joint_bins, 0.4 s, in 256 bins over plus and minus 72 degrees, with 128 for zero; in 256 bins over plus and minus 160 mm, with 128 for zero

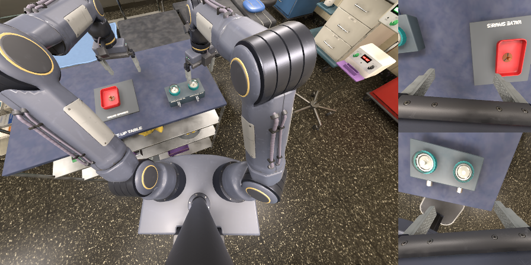R joints -54 45 -40 72 9 78 160, 493 0 179, 0 0 -100, 63 -77 0, 110. L joints 0 26 -9 73 -16 79 4, 516 336 179, 0 0 -100, -17 99 0, 110. Torso joints 506. Base. Camera 31 2 616, 39 0 -92, 1 -100 0

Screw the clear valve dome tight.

126 124 127 131 126 128 127 255 128 128 128 128 128 128 128 255 128 128 128 128
